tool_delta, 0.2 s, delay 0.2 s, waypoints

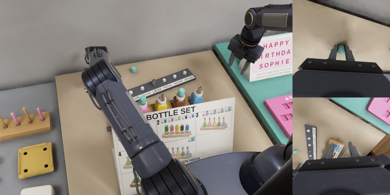R 389 719 741, 0 100 0, 73 0 -68, 47. L -171 933 827, -11 97 23, 89 0 45, 25. Base. Camera 951, 4 78 63, 100 -5 0

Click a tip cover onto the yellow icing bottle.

R500500500 L498503493500501501475 B500500500
